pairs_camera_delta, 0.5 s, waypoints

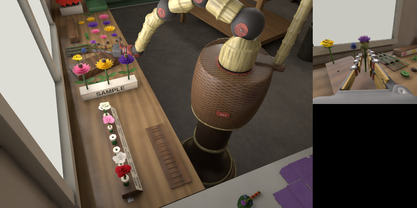R -402 -363 1448, -100 -3 3, 4 -73 68, 17. Base. Camera 1772, 0 -68 -73

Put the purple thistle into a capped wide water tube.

position x=+0 y=+1 z=+0 rotation rx=-0.1 ry=+0.0 rz=+0.0 grip=-10 | base forward=+0 left=+0 turn_left=+0.0
